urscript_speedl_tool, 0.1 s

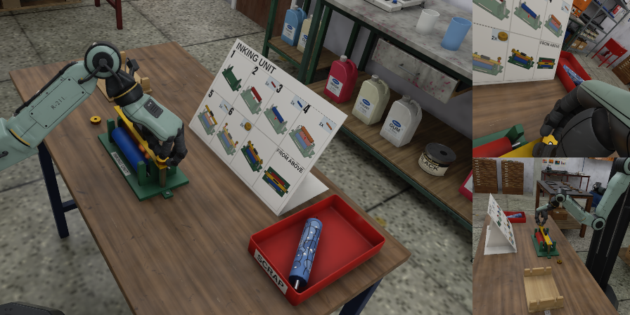R -97 663 746, 1 100 0, 95 -1 -30, 15, tips 29 40 148, 31 71 149, 8 77 150, -14 52 68. Camera 776, 8 66 75, 99 -12 0

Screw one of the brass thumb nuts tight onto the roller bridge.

speedl(in_tool([0.000, 0.000, 0.000, 0.00, 0.00, 0.00]), a=5)
rq_move(220)
set_thumb([0.000, 0.000, 0.000])
set_index([0.000, 0.000, 0.000])
set_middle([0.000, 0.000, 0.000])
set_ring([0.000, 0.000, 0.000])
